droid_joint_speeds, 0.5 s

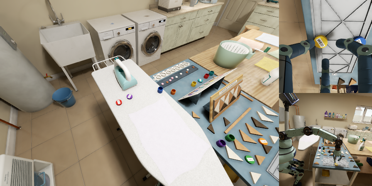R joints 35 58 39 6 72 -76, 557 -396 74, 4 -3 -100, 76 65 1, 49, tips 0 -33 147, 28 16 147, -28 16 147. Torso joints 202. Base. Camera 38 255 665, 51 38 -77, 60 -80 0

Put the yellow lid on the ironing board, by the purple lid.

[0.02, 0.14, -0.17, 0.00, 0.02, 0.01, 0.66, 0.000, 0.000, 0.000, 0.000, 0.000, 0.000, 0.000, 0.000, 0.000, 0.000, 0.000, 0.000, 0.000]
